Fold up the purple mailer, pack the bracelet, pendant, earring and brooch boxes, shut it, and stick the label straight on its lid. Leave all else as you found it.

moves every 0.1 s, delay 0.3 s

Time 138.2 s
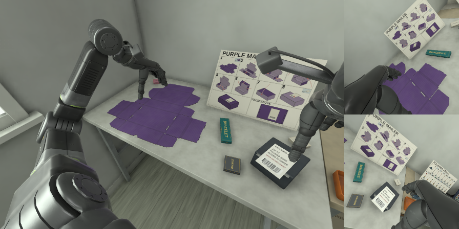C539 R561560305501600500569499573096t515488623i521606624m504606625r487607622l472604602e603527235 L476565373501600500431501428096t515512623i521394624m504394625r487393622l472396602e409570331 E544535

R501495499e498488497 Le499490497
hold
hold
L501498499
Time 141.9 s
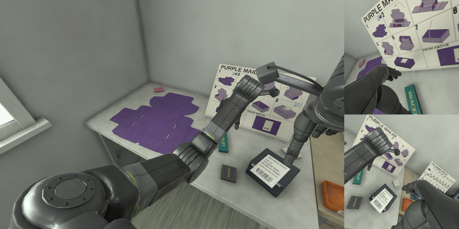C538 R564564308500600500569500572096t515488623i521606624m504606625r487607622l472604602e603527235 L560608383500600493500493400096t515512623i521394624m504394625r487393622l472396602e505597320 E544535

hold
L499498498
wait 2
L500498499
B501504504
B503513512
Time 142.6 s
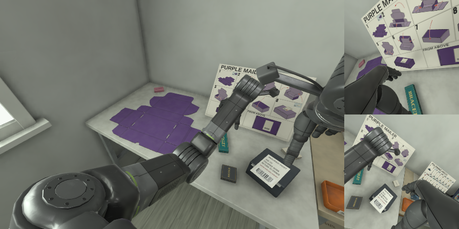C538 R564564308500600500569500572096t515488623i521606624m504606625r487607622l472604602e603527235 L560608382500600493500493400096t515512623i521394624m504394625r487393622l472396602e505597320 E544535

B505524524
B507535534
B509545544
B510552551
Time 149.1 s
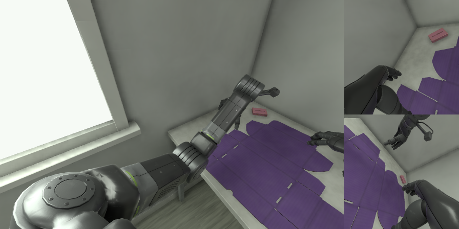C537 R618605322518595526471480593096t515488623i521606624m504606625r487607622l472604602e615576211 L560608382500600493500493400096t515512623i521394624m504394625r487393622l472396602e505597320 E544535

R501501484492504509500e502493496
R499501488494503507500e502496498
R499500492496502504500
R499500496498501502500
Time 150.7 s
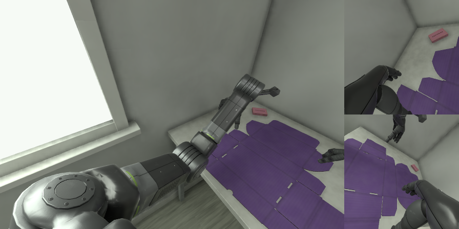C538 R618608311499600507482493598096t515488623i521606624m504606625r487607622l472604602e617572208 L560607382500600493500493400096t515512623i521394624m504394625r487393622l472396602e505597320 E544535

E404522
E386526
E384526
E401522
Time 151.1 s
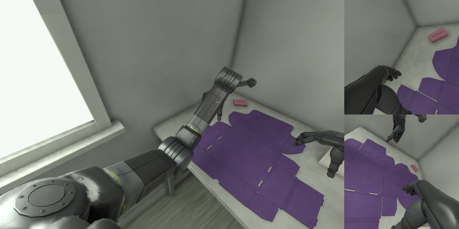C541 R597606336497600506461493592096t515488623i521606624m504606625r487607622l472604602e619571235 L525606393502600493522493403096t515512623i521394624m504394625r487393622l472396602e485596320 E531538

E433515
hold
hold
hold
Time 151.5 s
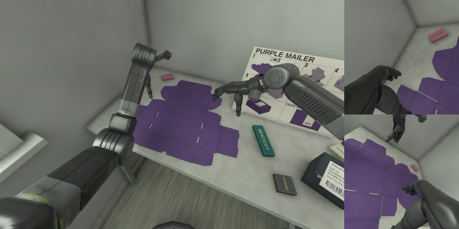C547 R543604369495600505425493566096t515488623i521606624m504606625r487607622l472604602e606569288 L453604390504600494561493421096t515512623i521394624m504394625r487393622l472396602e448594307 E506543

hold
hold
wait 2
Lm500503500
Li498500500m500520498r500513502l500503502
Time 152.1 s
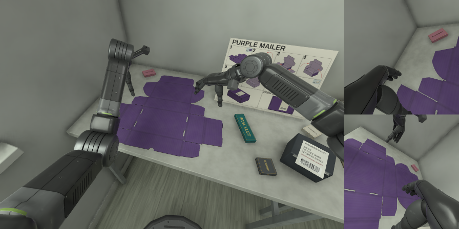C548 R536604371494600504422493562096t515488623i521606624m504606625r487607622l472604602e603568293 L445604388505600494565493425096t515512623i521394624m504394625r487393622l472396602e444594305 E503544

Li496500500m500547483r500546492l502524507
Li495500500m502554459r502560468l506556494
Lm503537455r503547450l507559464
Li498500500m502513470r502519456l504535454
Lr501503477l501507469
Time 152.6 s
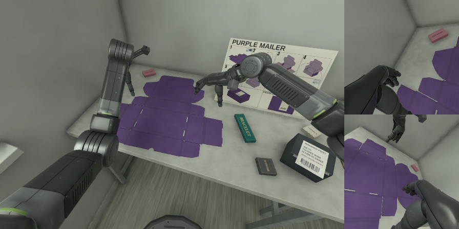C548 R536604371494600504422493562096t515488623i521606624m504606625r487607622l472604602e603568293 L445604388505600494565493425078t515512623i517394624m504443605r487441611l474427609e444594305 E503544

Lm500500496l500499487
hold
Rm500497500 Lr500500499
Ri498500500m500480498r500487501l500497502
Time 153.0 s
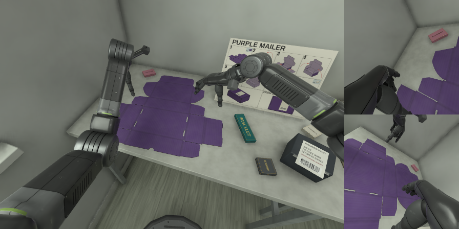C548 R536604371494600504422493562096t515488623i521606624m504606625r487607622l472604602e603568293 L445604388505600494565493425072t515512623i515395624m506456575r490460567l478461562e444594305 E503544

Ri496500500m500453483r500460494l502476507
Ri495500500m502445459r502440468l506444494
Rm503463455r503451451l507441465
Ri498500500m502487469r503478455l504465454
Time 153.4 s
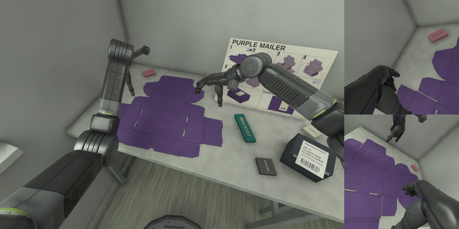C548 R536604371494600504422493562090t515488623i519606624m504580621r487588622l472596606e603568293 L445604388505600494565493425072t515512623i515394624m506456574r490460566l478461560e444594305 E503544

Rr501496477l501493469
Rl500501487
Rt500501500i500499500r500501497l501501495 Lt500499500i500501500
R499504502t500506502i500493502 L500504501t500494502i500506502
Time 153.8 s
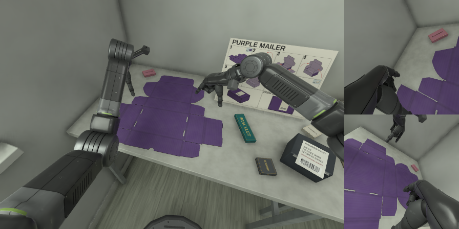C548 R536604371494600504422493562072t515488623i515605624m506544575r490540569l478538565e603568293 L445604388505600494565493425072t515512623i515394624m506456574r490460566l478461560e444594305 E503544

R499512506t500511501i500488501r500500499 L500512504t500489501i500511501
R499520510t500514500i500485497 L500521507500499500500t500486500i500515498
R500525512t500511498i500489494 L500525509t500489497i500511495
R499527513500499500500t500509493i500489486 L501527510t500491493i500510488
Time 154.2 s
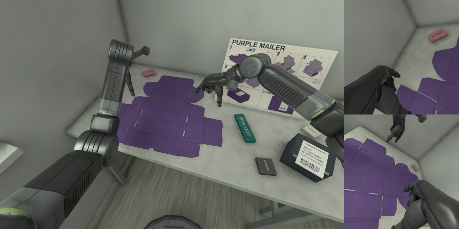C548 R536607373494600504422493562062t515494625i515598626m506544574r490540566l479539560e602569294 L445606389505600495565493425063t515506625i515401626m506456574r490460566l478461560e444594305 E503544

R499527513t500511486i500490486 L501528510501499500500t500489486i500510485
R499524512t501510485i500496492 L500525509t501490485i500504492
R500521510t500504491i501498496 L500521507t500496491i501503494
R500512506t499500499i500500499 L500512504t499499498i500502499
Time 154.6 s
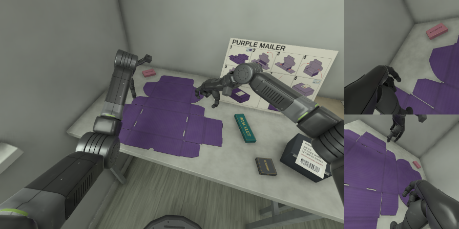C548 R536618378494600504421493562036t516510617i515579612m506544574r490540566l479539560e596574296 L446618393505600494566493425037t516490617i515419613m506456574r490460566l478461560e445595304 E503544

Rt499503500i500496498m500500498r500500499l500500498 Lt499501500i500500499
Rt500501500i500501500m500499500r499500500l500500499 L500499499t500498500i500501500
Rt501501498i500501500m500500501 Lt501494499i501505499m500500498r500500498l501499498
Rm500500501r500500501l500500501 L500499499t501491498i501508498m500500497r500500497l501500497
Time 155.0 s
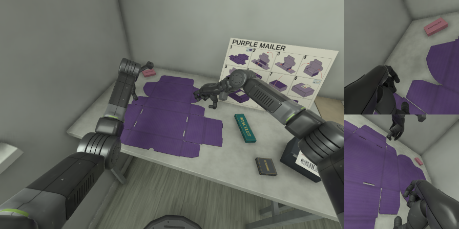C548 R536624381494600504421493561030t515515609i516577608m506544574r490540566l479539559e593577297 L446624395505600495567493426031t515485608i516422609m506456574r490460566l478461560e446595304 E503544

R499501500 L500501499t500501499i500499499m500501500r500500499l501500499
R498508500t500500499 L501507499m500500502r500500502l500500501
R496514500 L503514498m500500502r500500502
R496517500 L504518498
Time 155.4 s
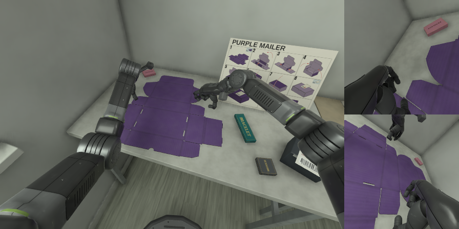C548 R536624382494600504421493562030t516516607i516578608m506543575r490540566l479539560e593577297 L446624395505600495567493426023t516479607i517427607m506456572r490460564l479461558e446595304 E503544

R497516500e494504501 L503517498
R498513499 L502512498
R498507499 L501508498500499500500
R499506499 L501506499
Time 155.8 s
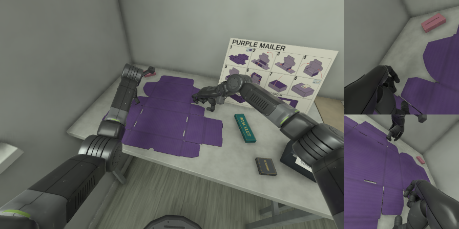C548 R535632382494600504422493562029t516516607i516578608m506544575r490540566l479539560e591580297 L447631395505600495567493426029t516484607i516423607m506456574r490460566l479461559e447597302 E503544

R499505500 L500505499
R499505499 L500504499
R499506499 L500505499
R499506499 Li500499501
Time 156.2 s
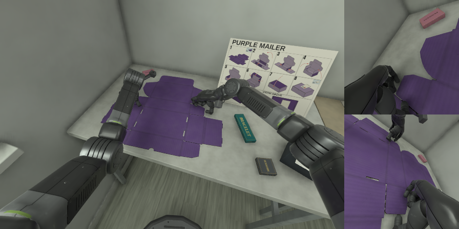C548 R534634382494600504422493562029t516516607i516578608m506544575r490540566l479539560e589581297 L448634395505600495567493426029t516484607i516423607m506456574r490460566l479461559e447598302 E503544

L499505499
hold
hold
R498505499 L501504499t501501500
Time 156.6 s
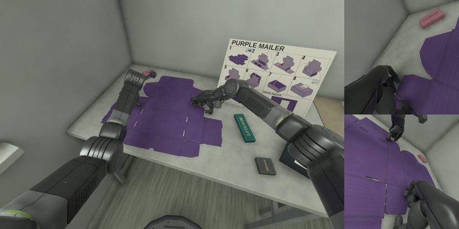C548 R534635383495600504422493562029t516517607i516578608m506544575r490540566l479539560e589581299 L448635396505600496567493426029t516484607i516423607m506456574r490460566l479461559e447598303 E503544

R496503500 L502502498
R495502500t500499501 L504501498
R495501500 L504500498
R496500499
L501500498i500500501
R498498498t501500500 L501498498
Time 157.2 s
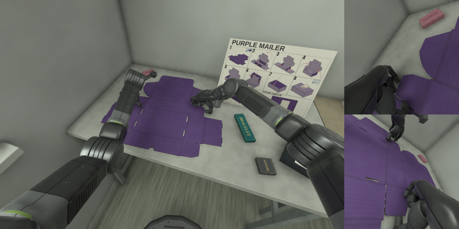C548 R533634383495600504422493562030t516516607i516578608m506544575r490540566l479539560e588581298 L449634395505600495567494426030t516484607i516422607m506456574r490460566l479461559e448598302 E503544

R498496498 L501495498
R498493499 L501493498
R498490499 L501490499t499500500i500502500
R497487499t501501499 L502488498i500503500
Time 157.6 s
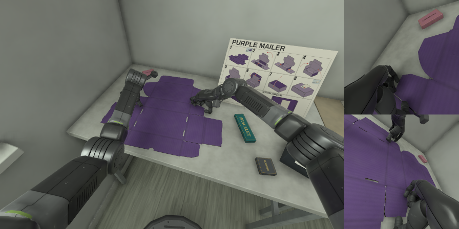C548 R533634383495600504421493562030t515515607i516578608m506544575r490540566l479539560e588580298 L450634395504600495567493426031t516484607i516421608m506456574r490460566l479461559e448598302 E503544

R496485499 L503486498
R493482500t501502499 L506484498i501504499
R490480501 L509481497i501505498
R486479502 L513480496i501506498e501493504
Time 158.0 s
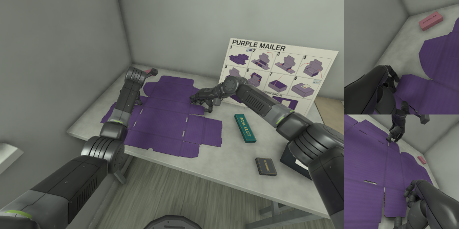C548 R532630383494600504421493561031t516515607i516578608m506544575r490540566l479539560e589579298 L450630394505600495567493426031t516484607i515419609m506456574r490460566l479461559e448597302 E503544

R483480503t501502499 L516481495e499492505
R479483504 L519484495i501507498e502492504
R476486505t501502499 L522487494e504493504
R477491505500502500500t500499500 L522489494500502500500e503495503
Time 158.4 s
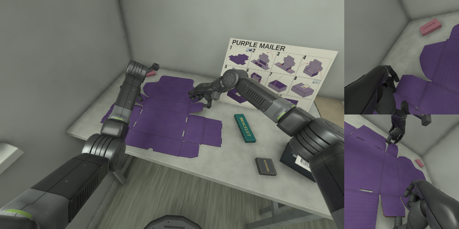C548 R528623384494600504421493561030t516515607i516578608m506544575r490540566l479539560e587575301 L453623394504600496568494427031t516484607i516420608m506456574r490460566l479461559e449595304 E503544

R478496505500504500500 L522494493500503500500i500499501e500497502
R480505505501508500500 L519504492500507500500i499497501e496502499
R483512505501512500500 L515512493500510500500e495508495
R485516505500515500500t499500500 L514516493499512500500i500498500
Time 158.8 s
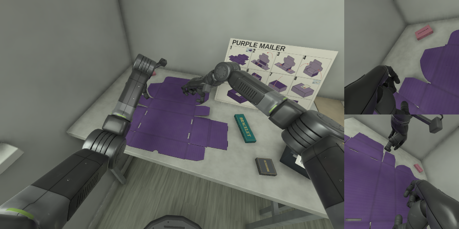C548 R519618386494600504422493563029t517517607i516578608m506544575r490540566l479539560e581573304 L463618392504600495566493425028t516484607i517426606m506456574r490460566l479461559e450593305 E503544

R485516505501515500500 L514516493499512499500
R487517505503516501500 L513516493498514498500
R490517504505517503500 L510518494496515497500
R494513503506514504500 L507515496494512497500
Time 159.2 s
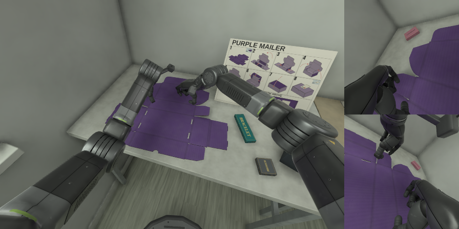C548 R512624388495600505435493575029t516516607i516578608m506544575r490540566l479539560e575575305 L470623389503600494555493417030t516484607i516423607m506456574r490460566l479461559e449597302 E503544

R498507501504508503500 L503509498495507498500
R504494499500499499500e503493502 L498495500501500500500
R508482496495492497500 L493483501505494502500
R512474494495489497500 L488476502506491502500
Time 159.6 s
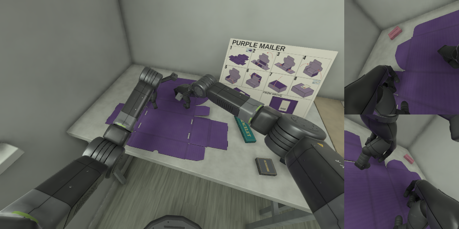C548 R508630391493599512452486587029t516516607i516578608m506544575r490540566l479539560e574579304 L474630387505599487538486409030t516484607i516422607m506456574r490460566l479461559e448599301 E503544

R514473492496488498500 L485473503504490502500
R515469492498489499500 L483469504502491501500
R517466490499490499500 L482466503501491501500
R518474479500491500500 L476473494500492500500
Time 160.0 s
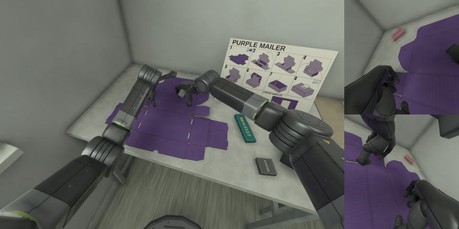C548 R512623389495600507443491582029t516516607i516578608m506544575r490540566l479539560e578573305 L470624388504600493546492412030t516484607i516422607m506456574r490460566l479461559e447598302 E503544

R519486467500490500500 L469484483500492500500
R519500456500491500500e539503479 L464499472500492500500
R516509449499492500500 L462509465500492500500
R513516446499493500500 L464516460500494500500
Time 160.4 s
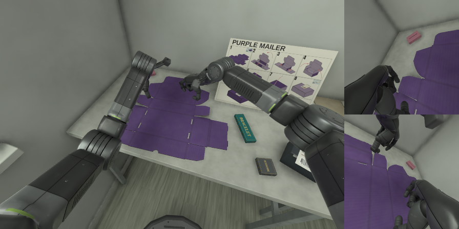C548 R519612383495600506432492573029t516516607i516578608m506544575r490540566l479539560e589570301 L461612388504600494557493418030t516484607i516422607m506456574r490460566l479461559e443596303 E503544

R509518446499494500500 L467519457499495500500e471530469
R503520446499495500500 L473520454499496500500e475529466
R498521446 L478521452e483529462
R494521449 L483521453
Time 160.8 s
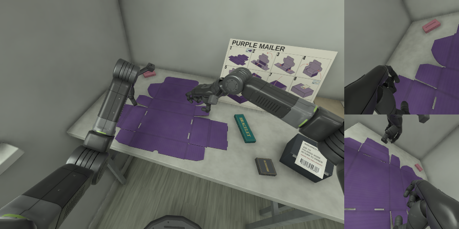C548 R526617363495600505424493564029t516516607i516578608m506544575r490540566l479539560e605573290 L447617373505600496565494424030t516484607i516422607m506456574r490460566l479461559e432608292 E503544

R492519454 L487519456
R492516463 L490515465
R494511473 L493511474
R496506486 L496506486
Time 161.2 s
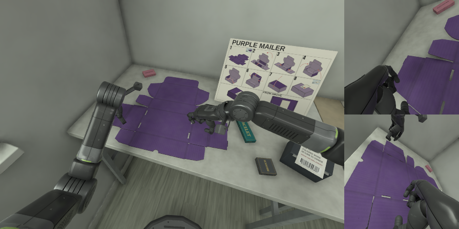C548 R525625342495600505422493562029t516516607i516578608m506544575r490540566l479539560e613578281 L438625354505600496567493426030t516484607i516422607m506456574r490460566l479461559e425620276 E503544

R499502495
hold
L500499500
hold
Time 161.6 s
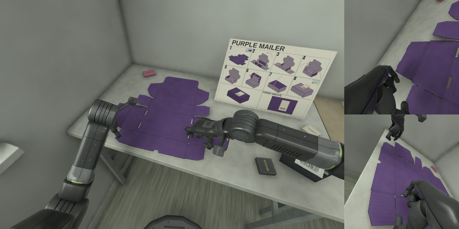C548 R523629332495600504422493562029t516516607i516578608m506544575r490540566l479539560e614580278 L436629345505600495567493426030t516484607i516422607m506456574r490460566l479461559e422623269 E503544

hold
L500496502501503501500
R500499499 L501492504503506502500
R501499499 L502488506505510503500
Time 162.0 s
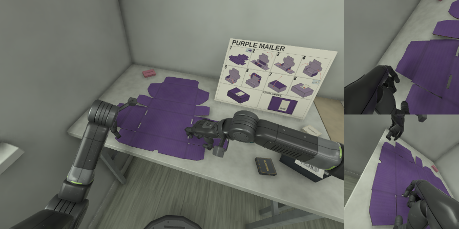C548 R523629332495600504422493562029t516516607i516578608m506544575r490540566l479539560e614580278 L436629345505600495567493426030t516484607i516422607m506456574r490460566l479461559e422622269 E503544

R501499498 L503485508505513503500
R501499498 L503483509506516504500
R501499498 L503483509507517503500
L503485508506518503500
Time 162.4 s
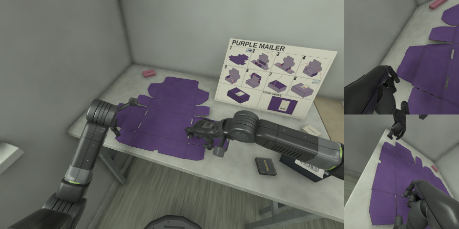C548 R524629332495600504422493562029t516516607i516578608m506544575r490540566l479539560e614580278 L436625348501600500557499417030t516484607i516422607m506456574r490460566l479461559e420621270 E503544

R501498499 L504487507505518502500
R501498499 L505490505504519501500
R501499498 L506493503504519500500
R501499498 L506495502503519500500
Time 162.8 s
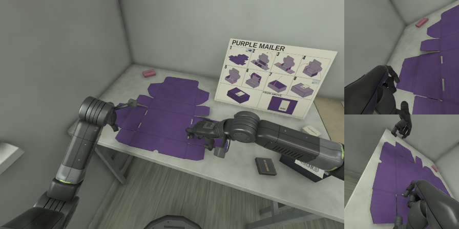C548 R524629332495600504422493562029t516516607i516578608m506544575r490540566l479539560e614580278 L438619352497600508533509406030t516484607i516422607m506456574r490460566l479461559e415619271 E503544

R502499498 L507496501502519500500
L506497501502518500500
R502499498 L506497501502518499500
R502499498 L506497500502519499500
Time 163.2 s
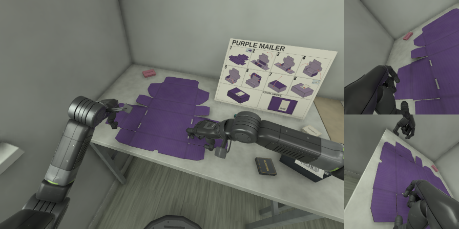C548 R525629331495600504422493562029t516516607i516578608m506544575r490540566l479539560e615580277 L441617354499599513506513401030t516484607i516422607m506456574r490460566l479461559e409618269 E503544

R502499498 L507497500501519499500
R502499498500501500500 L506498501501519500500
R502499498 L506498501502519500500
R502499498 L506499501501519500500
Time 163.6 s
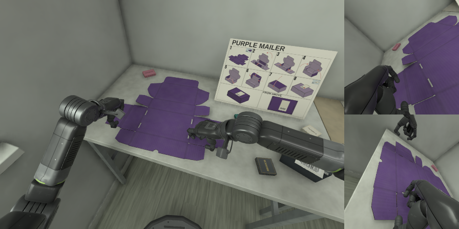C548 R526629331495600504422493562029t516516607i516578608m506544575r490540566l479539560e616579276 L444616355504599514480515403030t516484607i516422607m506456574r490460566l479461559e405616268 E503544

L506499500501519500500
R501499498 L506500500500519500500
R502499498 L506501500500519500500
R502499498 L505503500499519501500
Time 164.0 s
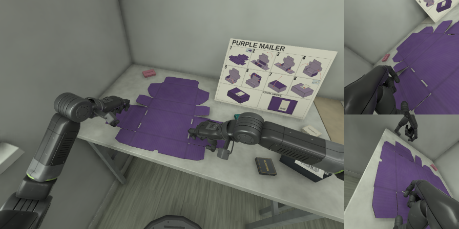C548 R526629330495600504422493563029t516516607i516578608m506544575r490540566l479539560e616579276 L446616355507599514454516413030t516484607i516422607m506456574r490460566l479461559e400612269 E503544

R502498498 L505504500499519501500
L505504500499519502500
R502499499 L505504500499518502500
L505504500498518502500
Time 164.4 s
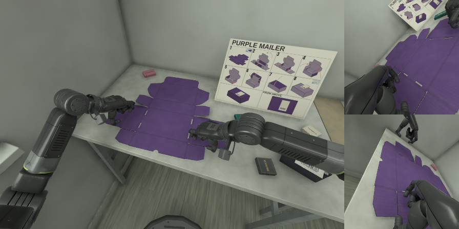C548 R527629330495600504422493563029t516516607i516578608m506544575r490540566l479539560e617579275 L449618355509599511431514429030t516484607i516422607m506456574r490460566l479461559e398609272 E503544

R502499498500501500500 L505504500498519501500
L505504499499519501500
R501499498 L505504499499519502500
R501499498 L505504499499518502500
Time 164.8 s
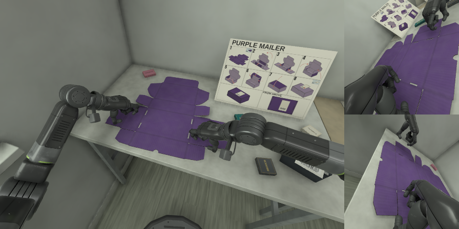C548 R528629330495600504423493563029t516516607i516578608m506544575r490540566l479539560e617579274 L451620356509599506414511450030t516484607i516422607m506456574r490460566l479461559e399606277 E503544

L505503500499516502500
R501499498 L504503500499513501500
L502502499499509501500
L501500499500505501500
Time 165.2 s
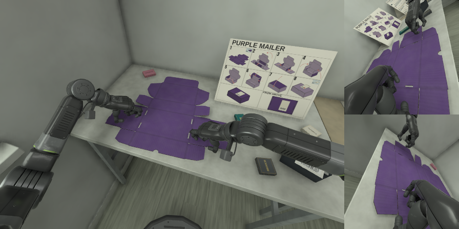C548 R528629329495600504423493563029t516516607i516578608m506544575r490540566l479539560e618579274 L453622355508600503404508473030t516484607i516422607m506456574r490460566l479461559e401603283 E503544

hold
L500499499500500500500
hold
hold
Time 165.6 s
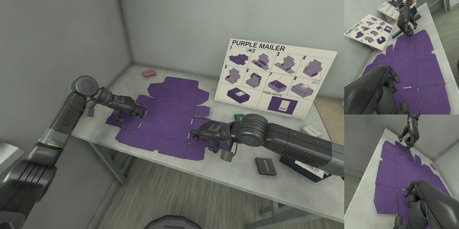C548 R528629329495600504423493563029t516516607i516578608m506544575r490540566l479539560e618578274 L453623356507600502402507482030t516484607i516422607m506456574r490460566l479461559e403602286 E503544

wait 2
Le511507500
Le521514501
Le527517501
Le528515502
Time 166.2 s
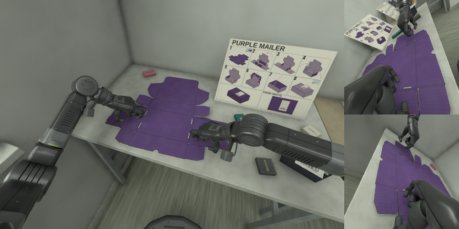C548 R528629329495600504423493563029t516516607i516578608m506544575r490540566l479539560e618578274 L453623356507600502402507482030t516484607i516422607m506456574r490460566l479461559e404603285 E503544

Le530513503
Le524509502
hold
hold
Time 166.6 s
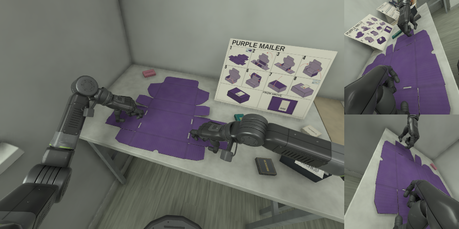C548 R528629329495600504423493563029t516516607i516578608m506544575r490540566l479539560e618579274 L453623356507600502402507482030t516484607i516422607m506456574r490460566l479461559e416609286 E503544

L499500499
L493503497e490499496
L487507494e482499492
R500500499 L482509492e481501489
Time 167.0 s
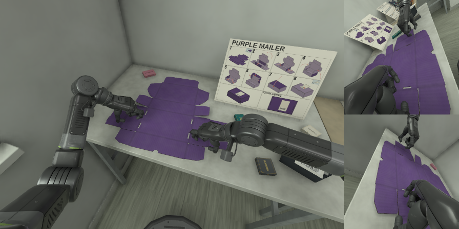C548 R528629329495600504423493563029t516516607i516578608m506544575r490540566l479539560e618579274 L453623355507600501402507482030t516484607i516422607m506456574r490460566l479461559e418610286 E503544

L481510491
R500500499 L481510492
L484509493
L490506495
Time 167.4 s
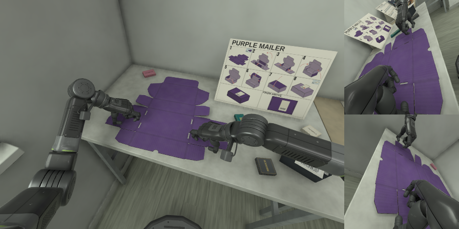C548 R528629329495600504423493563029t516516607i516578608m506544575r490540566l479539560e618579274 L448626353507600501402507481030t516484607i516422607m506456574r490460566l479461559e412611282 E503544

hold
hold
hold
R498505499 L502504498
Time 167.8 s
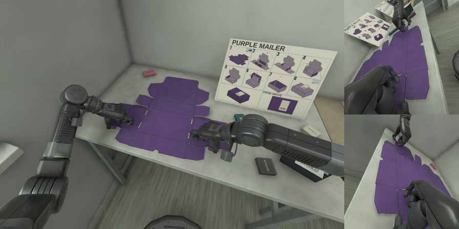C548 R528629329495600504423493563029t516516607i516578608m506544575r490540566l479539560e618579274 L442630351507600502402507481030t516484607i516422607m506456574r490460566l479461559e409612279 E503544

R496510500 L503509497
R496510500e497503503 L503510497
R498506500 L501507499
R499505499 L501505499
R499505499 L501505499
